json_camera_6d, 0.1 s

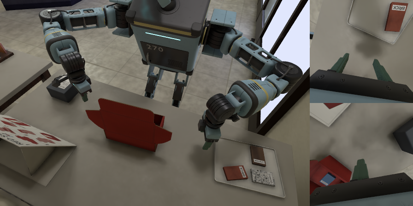R -328 -21 851, -5 65 76, -68 -58 45, 0. L 208 149 761, -4 65 76, -6 76 -65, 72. Base. Camera 778, 4 -65 -76
{"right": {"position": [-0.328, -0.021, 0.851], "rotation": [-0.734, 0.487, -0.474, -0.677, -0.580, 0.453], "gripper": 0.000}, "left": {"position": [0.208, 0.149, 0.761], "rotation": [0.997, 0.078, -0.008, -0.065, 0.759, -0.648], "gripper": 0.072}, "base": [0.000, 0.000, 0.000]}

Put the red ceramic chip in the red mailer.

{"right": {"position": [-0.328, -0.021, 0.851], "rotation": [-0.734, 0.487, -0.473, -0.677, -0.580, 0.453], "gripper": 0.000}, "left": {"position": [0.250, 0.175, 0.744], "rotation": [0.999, 0.045, 0.021, -0.021, 0.761, -0.648], "gripper": 0.072}, "base": [0.000, 0.000, 0.000]}
